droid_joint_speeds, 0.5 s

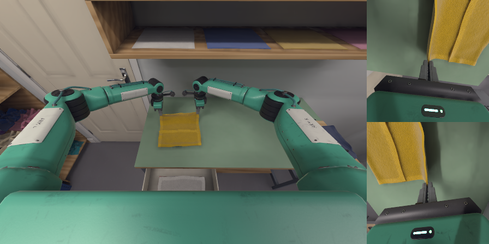R joints 76 17 -93 63 84 -80 -47, 698 -97 911, -7 0 -100, 100 6 -7, 3. L joints 78 25 -98 70 87 -76 -40, 684 153 909, -6 0 -100, -100 -6 6, 3. Torso joints 743. Base. Head 0 52. Camera 134 0 1526, 61 0 -79, 0 -100 0

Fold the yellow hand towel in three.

[0.04, 0.35, -0.04, 0.90, -0.33, 0.09, 0.62, 0.95, 0.07, 0.31, -0.05, 0.83, -0.38, 0.07, 0.57, 0.95, 0.000, 0.000, 0.000, 0.000, 0.00, 0.00]
